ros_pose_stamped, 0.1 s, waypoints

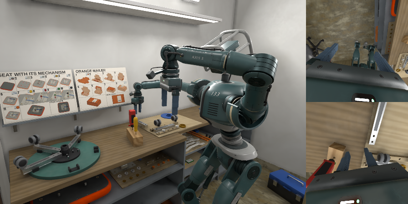R 418 -545 950, 0 0 -100, -74 -67 1, 43. L 431 214 1202, 0 0 -100, 0 -100 0, 110. Base. Camera 682 889 1408, -25 -93 -25, -97 26 1
right_pose: {position: {x: 0.4177, y: -0.5445, z: 0.9499}, orientation: {x: 0.914, y: -0.405, z: -0.001, w: 0.003}}
right_gripper: {position: 0.0428}
left_pose: {position: {x: 0.4309, y: 0.2137, z: 1.2016}, orientation: {x: 1.000, y: 0.000, z: 0.000, w: 0.000}}
left_gripper: {position: 0.1100}
base: {forward: 0.0000, left: 0.0000, turn_left: 0.000}

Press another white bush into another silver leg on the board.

right_pose: {position: {x: 0.3735, y: -0.5944, z: 0.8975}, orientation: {x: 0.854, y: -0.520, z: -0.001, w: 0.003}}
left_pose: {position: {x: 0.4306, y: 0.2133, z: 1.2013}, orientation: {x: 1.000, y: 0.000, z: 0.000, w: 0.000}}
base: {forward: -0.0005, left: -0.0001, turn_left: 0.000}
